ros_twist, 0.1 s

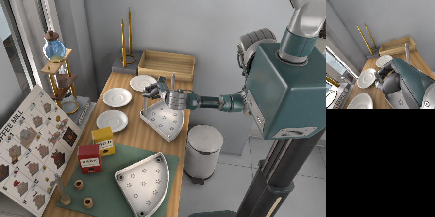R 390 -417 161, 77 -34 -55, -40 -92 0, 8, tips 15 33 124, 22 55 126, 4 58 125, -13 51 122, -27 53 109. Base. Camera 463 564 993, -12 -72 -69, -99 11 5

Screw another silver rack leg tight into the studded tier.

twist: {linear: {x: 0.000, y: 0.000, z: 0.000}, angular: {x: 0.00, y: 0.00, z: 0.00}}
gripper: {position: 0.000}
thumb: {thumb_x: 0.002, thumb_y: 0.013, thumb_z: -0.005}
index: {index_x: 0.003, index_y: -0.015, index_z: -0.010}
middle: {middle_x: 0.000, middle_y: -0.015, middle_z: -0.004}
ring: {ring_x: 0.019, ring_y: -0.062, ring_z: -0.028}
little: {little_x: -0.002, little_y: -0.026, little_z: 0.000}
cmd_vel: {linear: {x: 0.000, y: 0.000}, angular: {z: 0.00}}
